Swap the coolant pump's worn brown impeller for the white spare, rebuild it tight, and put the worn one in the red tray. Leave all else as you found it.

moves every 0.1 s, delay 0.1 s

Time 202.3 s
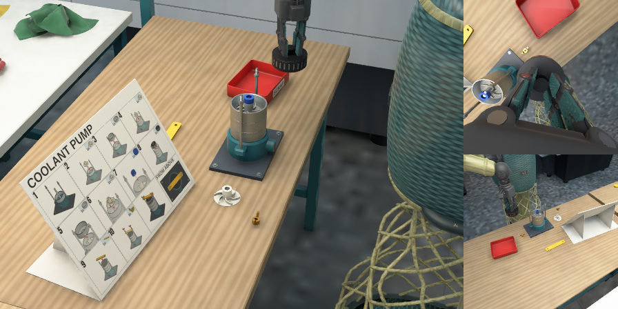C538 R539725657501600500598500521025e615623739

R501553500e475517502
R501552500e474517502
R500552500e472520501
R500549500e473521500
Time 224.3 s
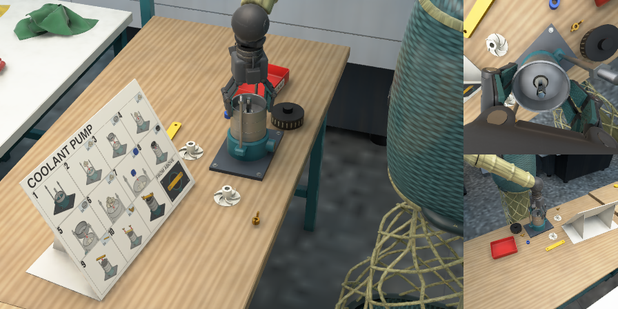C538 R512743622500600500598500521089e561614707

R500468500e517488505
R500460500e521484505
R500455499e522483504
R499456498e520484503
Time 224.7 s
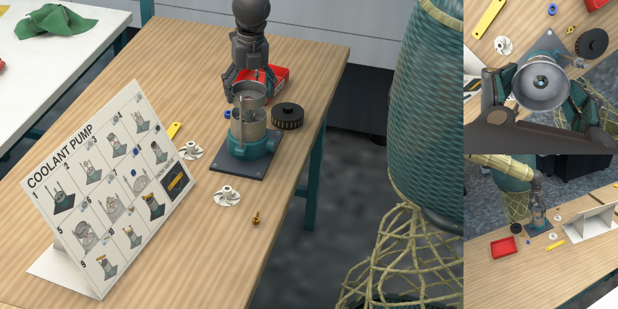C538 R512729622500600500598500521089e569608710

R497463492e511486496
R494471483e500487488
R490484469e484489476
R485494456e470492466
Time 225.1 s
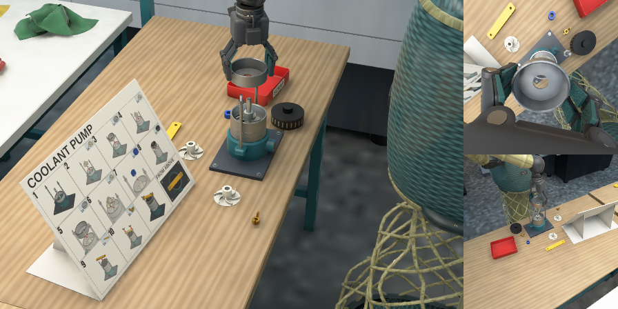C538 R510714617500600500598500521089e569602704

R483500450e465494460
R483500449e465496458
R484502449e467498458
R484506450e468501458
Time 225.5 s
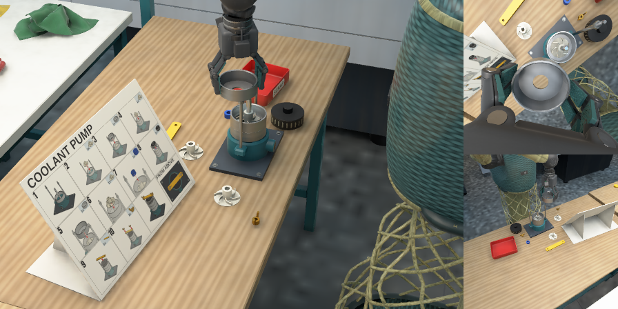C538 R503714596501600500598499521089e554600686

R484514452e467506458
R485522455e468510459
R487531460e468515461
R488537466e470519464
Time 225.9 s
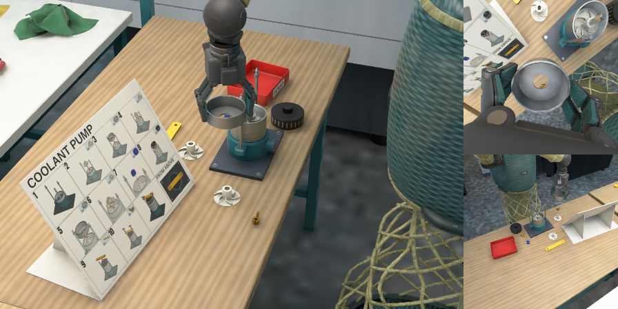C538 R497721576501600500598499521089e540604667

R490541470e471521466
R491544472500500501500e472524465
R490544473e474525466
R491545473e476527467
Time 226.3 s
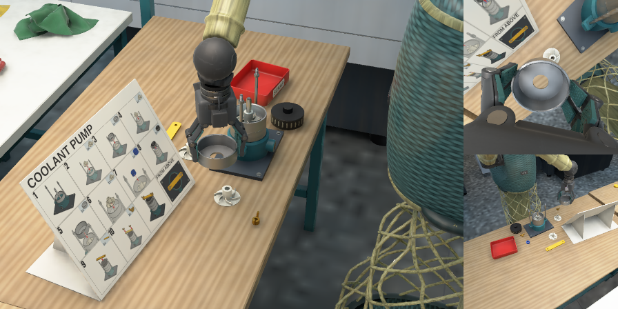C538 R492739562501600500598499521089e527615652

R492546476e478528468
R493547479e480529470
R495546485e483528475
R497542492e487525482
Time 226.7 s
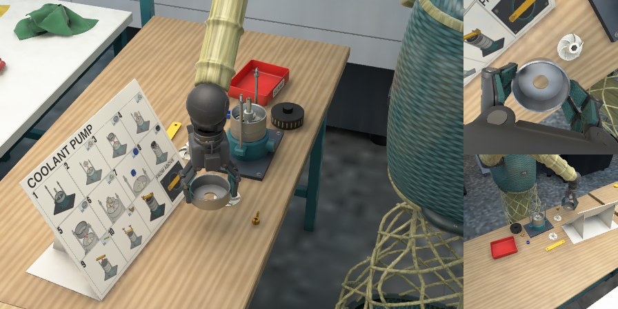C538 R489759552501600500598499521089e518627639

R499531498e491519489
R500521501
R499513501
R500510500
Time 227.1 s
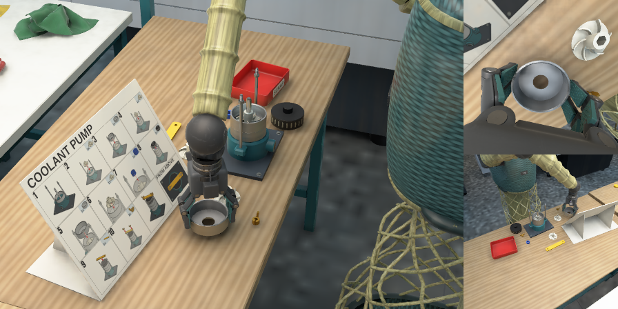C538 R488772550500600500598500520089e515634635

R500505500
hold
R501501501
hold
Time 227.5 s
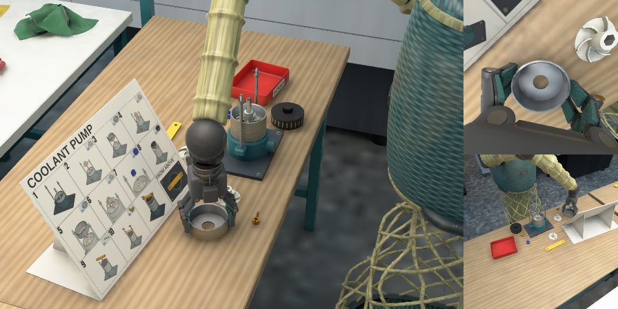C538 R488774550501600500598499520089e515634635

R501502500500500501522
hold
R500501500
hold
R500498500
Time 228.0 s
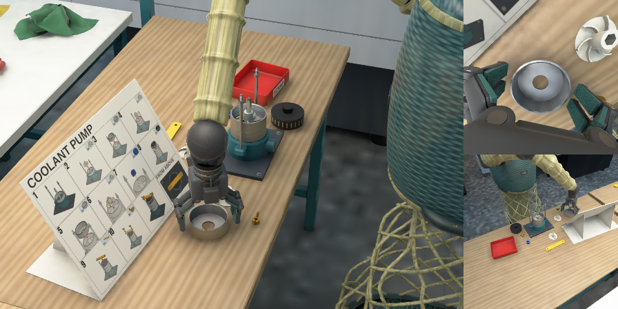C538 R489774550500600500598500520112e515634634

R500488500
R500475501e506487511
R502461506
R504453512500500499460
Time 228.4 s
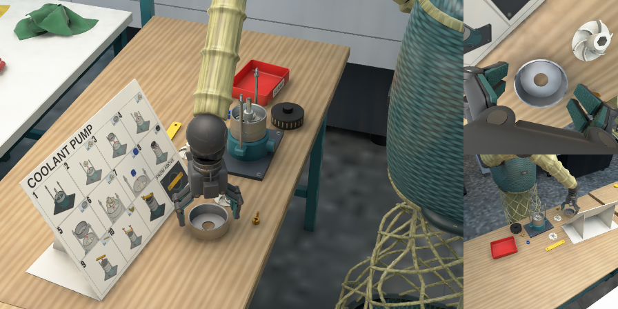C538 R489767551500600500598500520112e518628639

R507451519500500499460e519470530
R508452525500500499460e522471535
R509454528500500500460e524472536
R510455529500500500464e525474536
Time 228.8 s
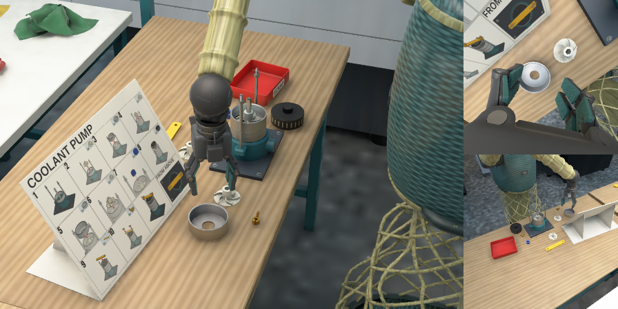C538 R491746560500600500598500521064e527615652

R510455529e527475536
R510456530e528478535
R511460533e530481537
R512464538e532484540
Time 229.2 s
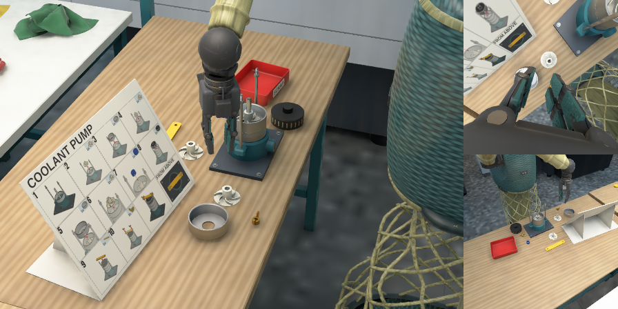C538 R496726573499600499598501521031e540604668

R515473544e533488542
R516481548e533492544
R516490550e532498543
R516497551e533502543
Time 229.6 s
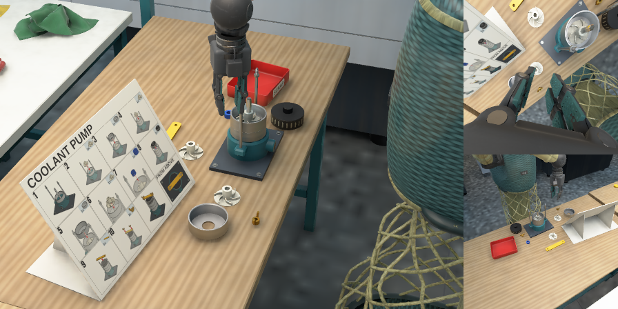C538 R502716592499600499598501521031e555600688

R517500552e534504542
R518501551e534506541
R516503545e531507535
R512509537501500499500e523509527
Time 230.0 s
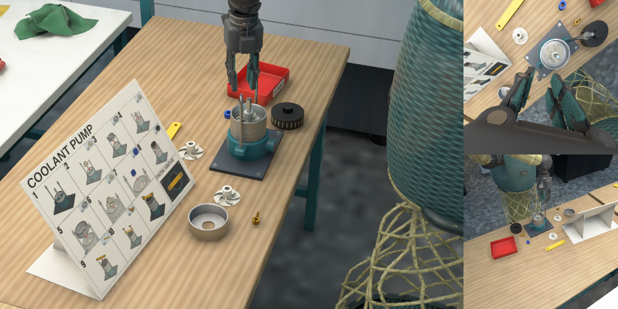C538 R509716614499600499598501521031e570603706

R507523522
R502535509
R500535501
R500525500e487511498
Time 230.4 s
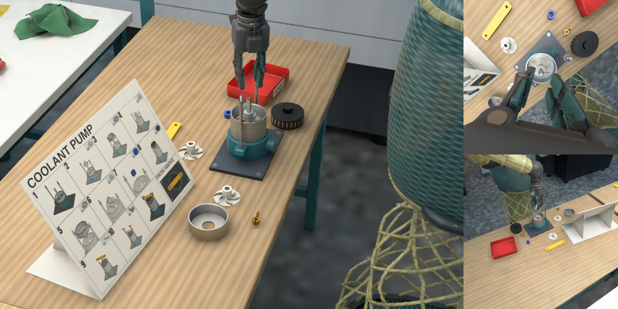C538 R512726622500600500598500521031e568608708

R501512500e493508501
Re498502501
hold
R500500499
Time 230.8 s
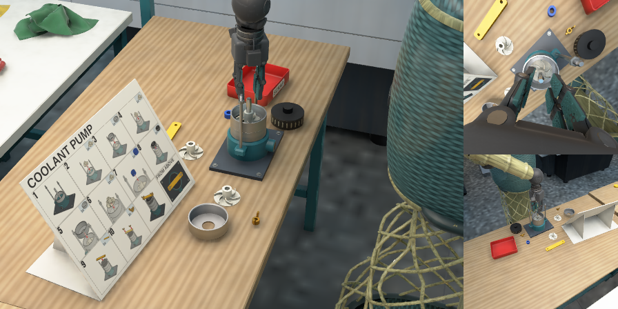C538 R512731622500600500598500521031e567609708

hold
hold
R500509500
R500518500
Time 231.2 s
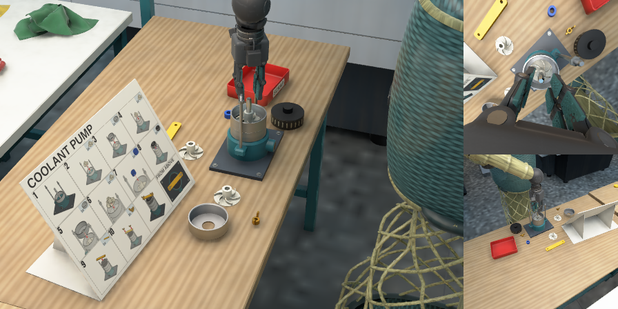C538 R512732622500600500598500521031e566610708

R500524500
R500526500
R500523499e488513499
R500516500e492511501
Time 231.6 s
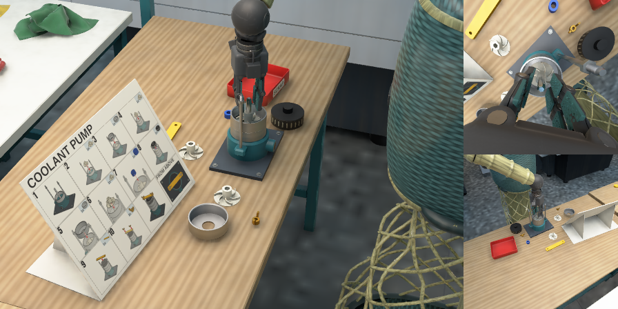C538 R512742622500600500598500521031e560614707

R500510500e495506500
R501505499e497502499
R500502499500500500500e499501500
hold
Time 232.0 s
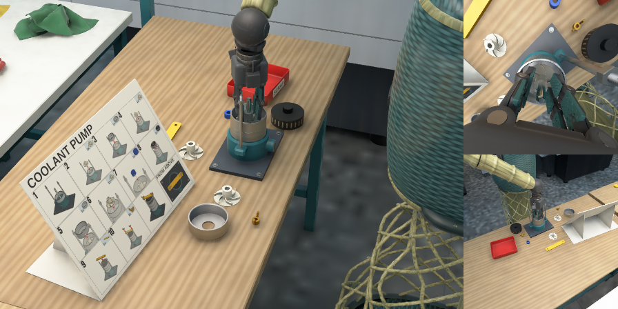C538 R512746622500600500598500521031e558616706

R500500500
R501500500500500500469
hold
hold
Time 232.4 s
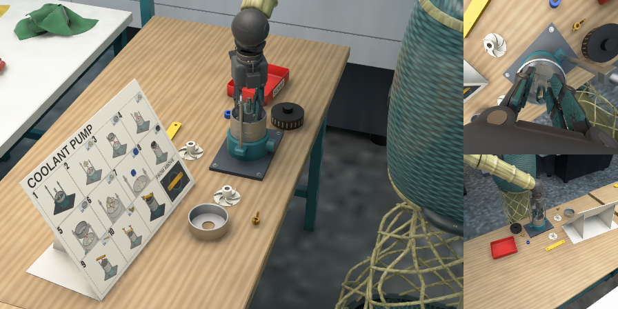C538 R512746622500600500598500521021e558616707

hold
hold
hold
R500490499
R499480499
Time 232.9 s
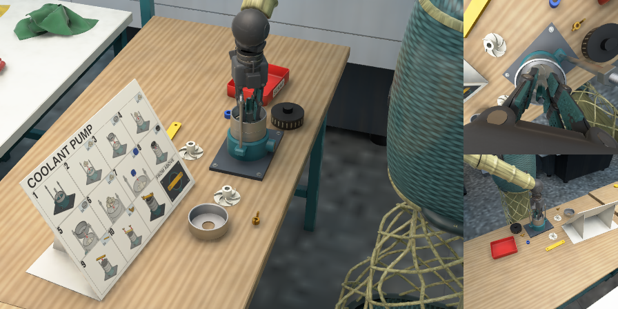C538 R512746622500600500598500521020e559615707

R500469499
R500462500e521485506
R500458499e523485508
R499458500e522485506
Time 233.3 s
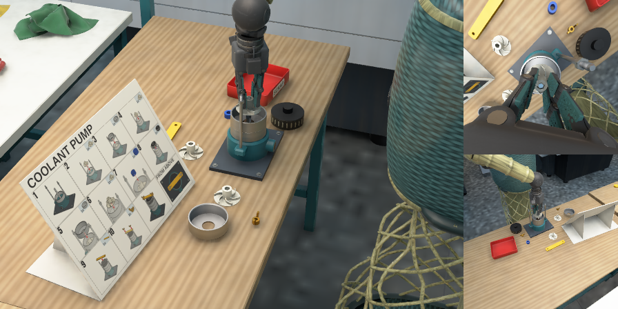C538 R512732622500600500598500521020e567609708

R498457500e522486505
R497459501e519488504
R488470507
R477483515
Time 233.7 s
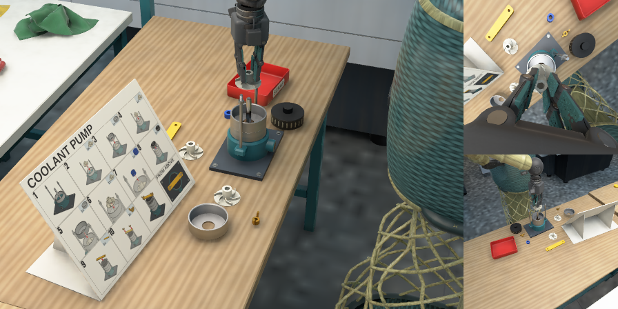C538 R511714623499600500598500521020e576604710

R466493523
R459499527e493513506
R458505528e488517505
R460513527e486517503
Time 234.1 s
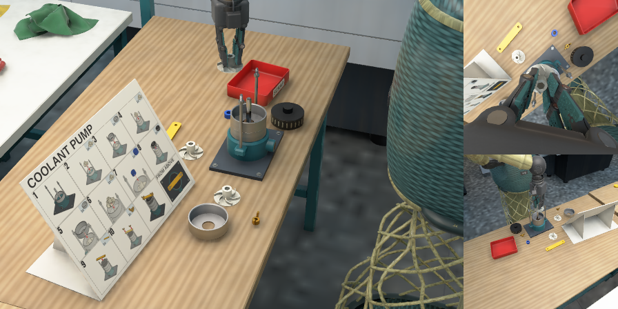C538 R496711633501600499598499521020e573609713

R467526522e483518501
R475538516e480520500
R486547509e480521499
R495551504e480522499
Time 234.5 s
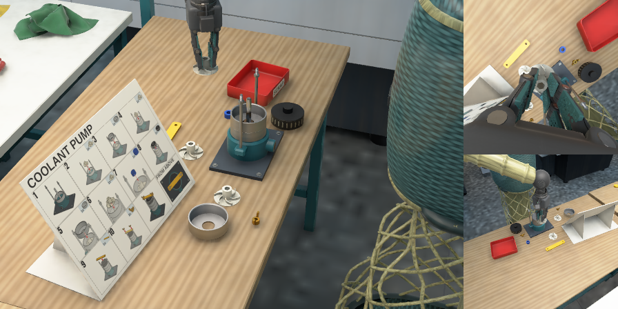C538 R483724642501600500598499521020e565617713

R499553501e481522499
R500553499e481522498
R501553499e480524496
R501552499e481524496
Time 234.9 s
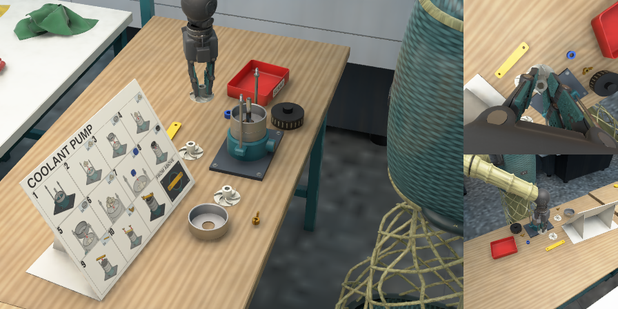C538 R482746642500600500598500521020e556627712

R501547499e483523497
R501541500e485521497
R501530500e489516497
R501520499
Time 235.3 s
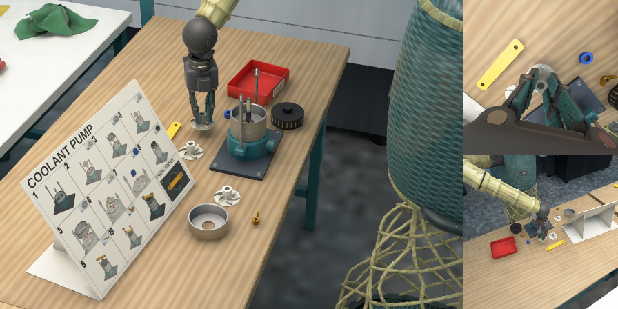C538 R482766643500600500598500520020e549637710

R501512499
R501509500
R500506500
hold
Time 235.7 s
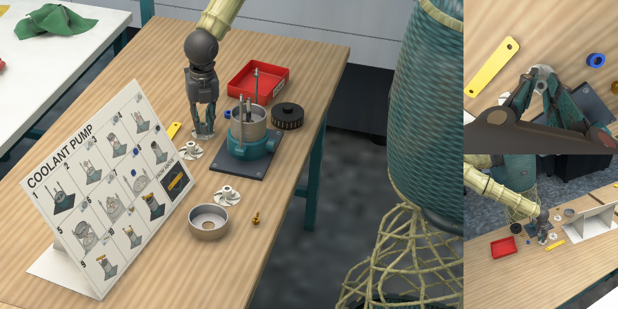C538 R482771642500600500598500520020e548638710

hold
R500502499500500500515
hold
hold
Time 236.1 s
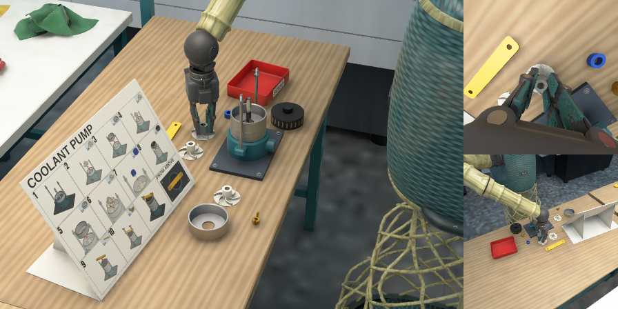C538 R482772642500600500598500520035e548638709

hold
R500493500
R500482500
R500468499e512485505
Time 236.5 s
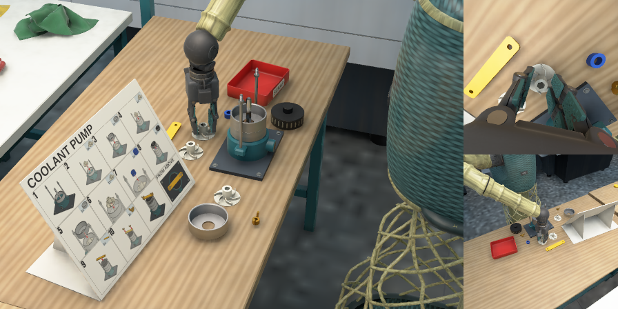C538 R482768642500600500598500520035e549636710

R500456499e517480507
R500450500500500499540e519476505
R500448500500500499540e520475504
R500448500500500500540e520476503
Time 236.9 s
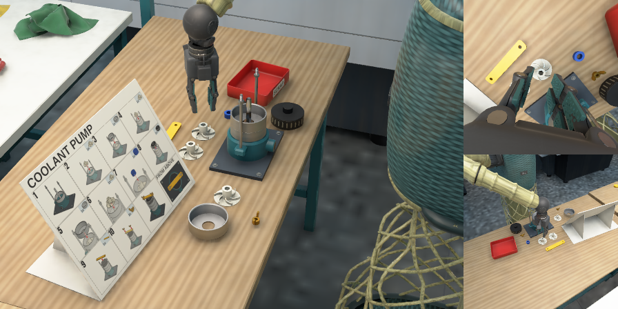C538 R482748642500600500598500520049e557627712

R500447500500500500540e520476503
R503448497500500499538e519477501
R508450493e519477500
R518457487e519478500
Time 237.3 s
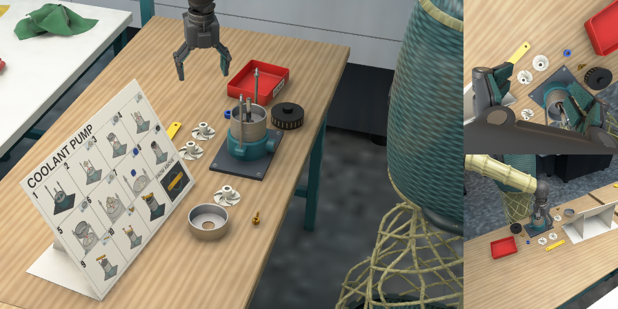C538 R484725641500600500598500521112e566616713

R529467480e518479499
R537480474e515481497
R542491471e512484496
R541499471e507487495
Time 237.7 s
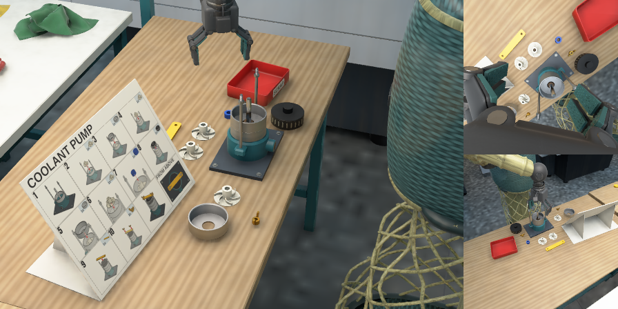C538 R499715631500600500598500521112e573608712

R538503473e504489494
R529511480e498495495
R518525488e490504496
R507538495e482512497
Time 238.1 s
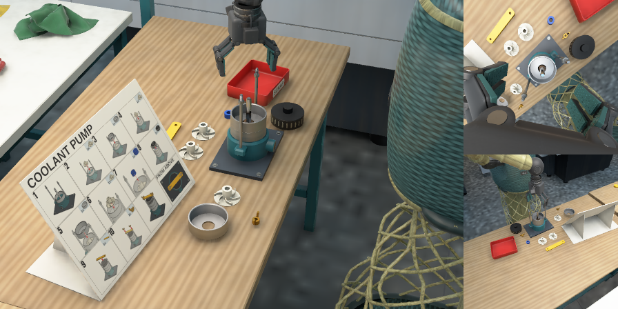C538 R511721623500600500598500521112e572605709

R502546499e477517496
R501543500e478517496
R501531499e484513497
R500517499e491507499
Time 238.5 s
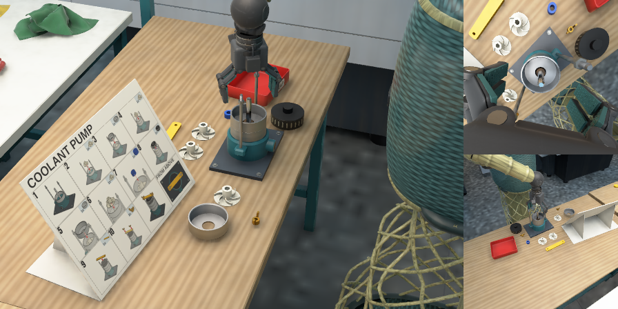C538 R512738622501600500598499521112e563612707

R500507500
hold
hold
hold
R500510499
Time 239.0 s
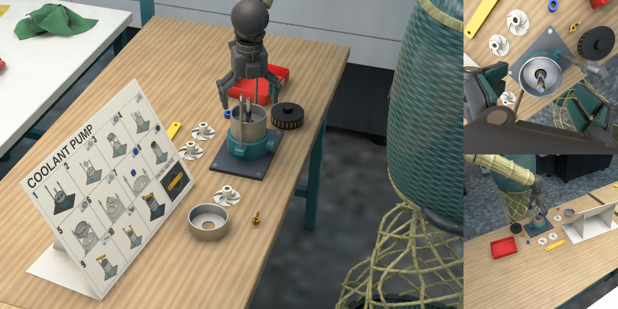C538 R512740622501600500598499521112e562613707

R500520499500500501500
R500524500
R501521499e489511499
R501514500
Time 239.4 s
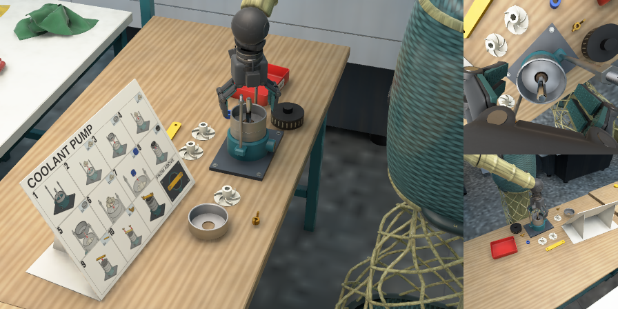C538 R512748622500600500598500521112e557617706

R500508500
hold
hold
R500499499500500500460
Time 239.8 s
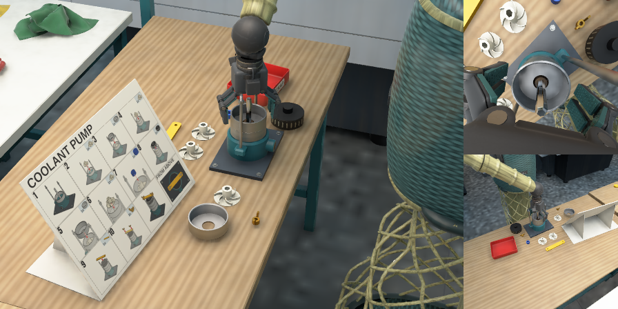C538 R512751622500600500598500520112e556618705

R501500500500500500460
R500500500500500500460
R500500500500500500460
R500500499500500500490
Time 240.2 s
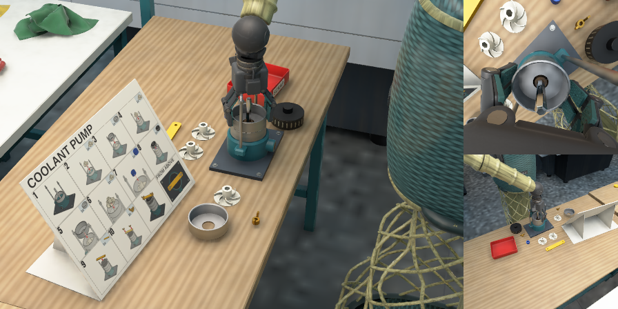C538 R512751622500600500598500521090e556618705

R500500499500500500490
R500500500500500500490
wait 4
R500491499
R500480499
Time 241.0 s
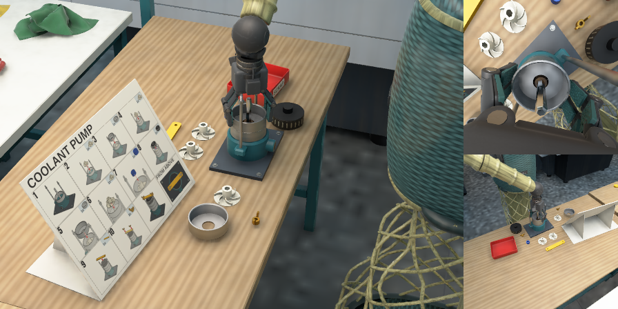C538 R512751622500600500598500521089e557617706

R500468499e517486505
R500461500e521485507
R500457500e523483506
R500456500e523483505
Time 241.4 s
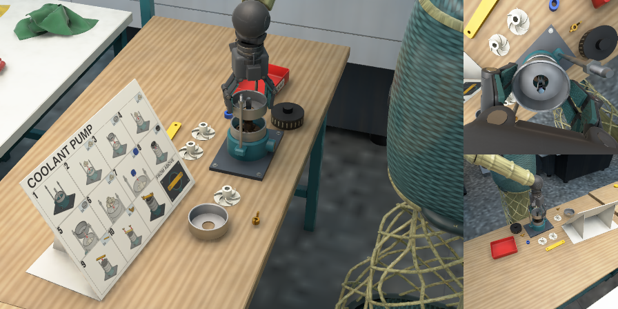C538 R512736622499600500598501521089e565610708

R500455499e523483504
R498457501e521486504
R493466508e517493506
R486477517
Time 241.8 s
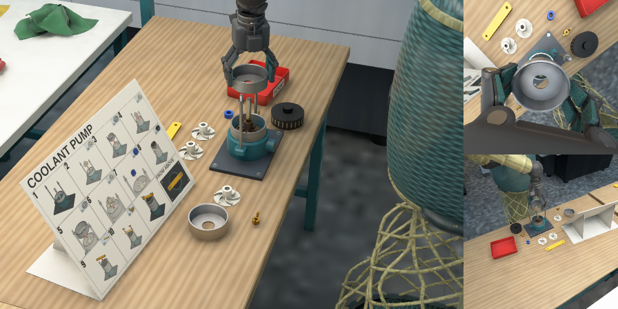C538 R511718623499600500598501521089e575604710

R478489529
R472497538
R469500541e505516515
R468503541e502517514
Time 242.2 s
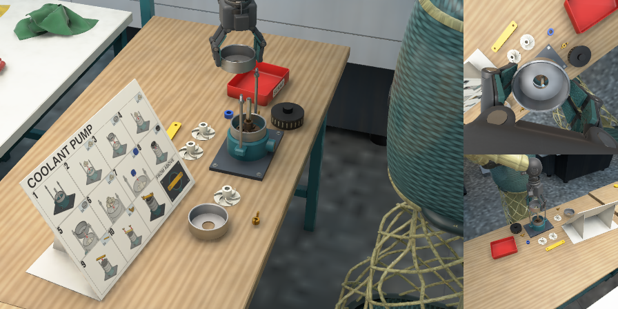C538 R501713637500600499598500521089e579609717

R470511540e498517511
R472519538e494517508
R475529533e490520507
R478537529e487522506
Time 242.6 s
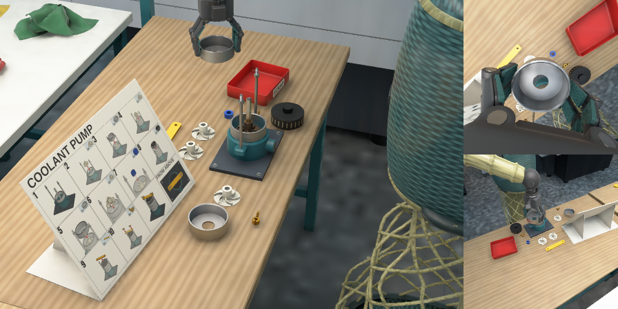C538 R488719653500600499598500521089e577617721

R482544523e485523504
R486547519e483524502
R488548517e483525502
R487548516e483526502
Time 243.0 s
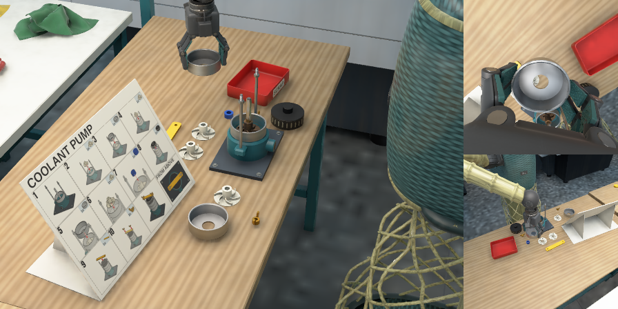C538 R481738664500600499598500521089e570628723

R489549515e483527501
R490549513e483527500
R493547508e483525498
R497542503e485522497
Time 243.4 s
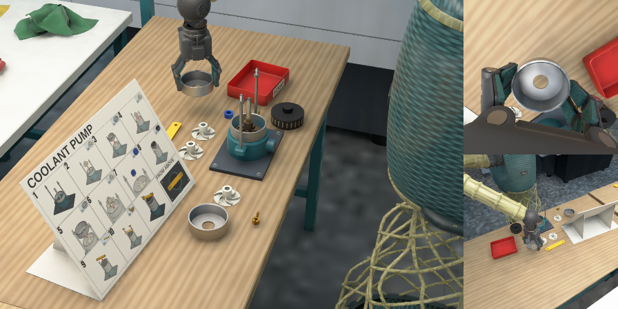C538 R476760670500600499598500520089e562639723

R499531501e489517498
R500519499
R501512499
R501510499
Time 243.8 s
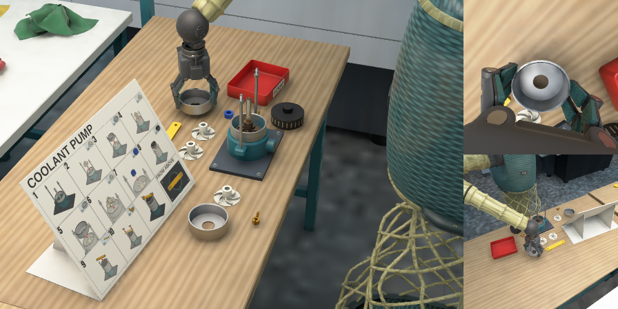C538 R475772671500600499598500520089e559644722

hold
R500501499
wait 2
R500502500500500500522
hold
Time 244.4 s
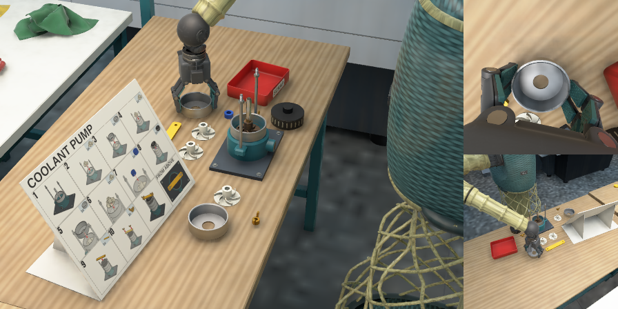C538 R476773671500600500598501520089e559645722

hold
hold
R500499499
hold
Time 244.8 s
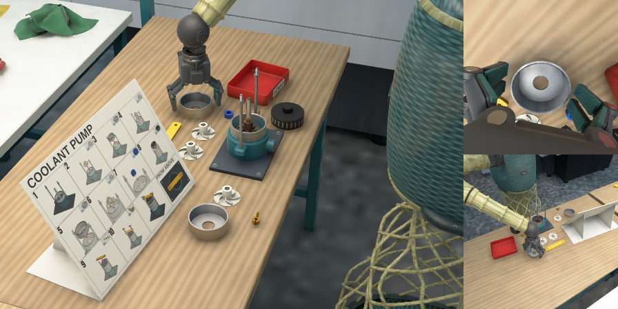C538 R475774671500600500598501520112e558645722

R500493499
R500481499
R502467498e512483503
R504455494e516477503
